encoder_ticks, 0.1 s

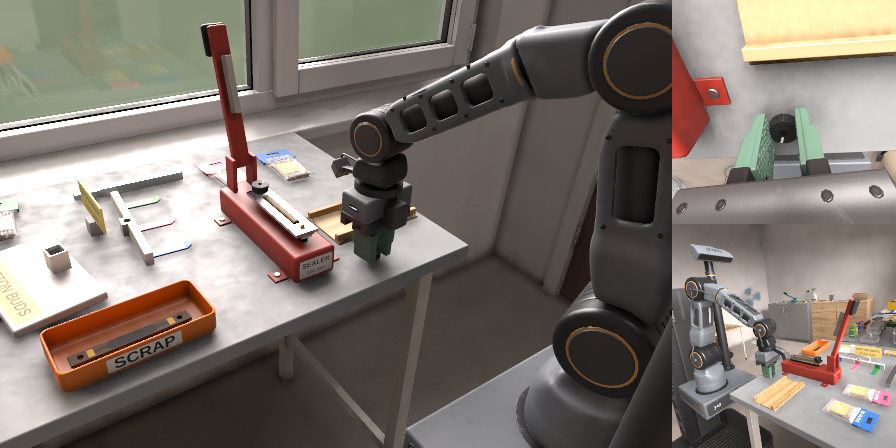R joints -16 4 122 0 54 7, 397 95 22, -1 0 -100, 15 -99 0, 23. Torso joints 240. Camera -149 563 504, 69 -50 -53, -56 -83 5
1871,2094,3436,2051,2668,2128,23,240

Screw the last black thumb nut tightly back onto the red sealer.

1863,2067,3397,2049,2733,1982,0,240
